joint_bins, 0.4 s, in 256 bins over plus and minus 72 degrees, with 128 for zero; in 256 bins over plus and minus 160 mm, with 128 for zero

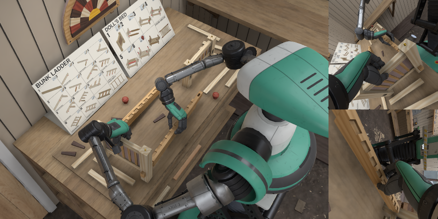R joints 69 24 -91 76 112 -90 -158, 366 -20 90, -8 48 -87, -95 -29 -7, 18, tips 19 31 124, 21 65 125, 3 61 126, -12 59 121, -27 59 109. L joints 52 54 -47 92 104 -84 -68, 453 214 225, 1 -2 -100, 11 99 -2, 11, tips 16 -34 123, 21 -61 126, 3 -59 126, -12 -56 121, -27 -55 109. Torso joints 371. Base. Camera -42 623 1320, 34 -47 -82, -81 -58 0

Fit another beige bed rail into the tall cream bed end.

128 124 129 126 128 128 130 8 128 128 128 128 128 128 128 128 128 128 128 128 128 128 128 128 128 128 128 128 128 128 1 128 128 128 128 128 128 128 128 128 128 128 128 128 128 128 128 128 128 128
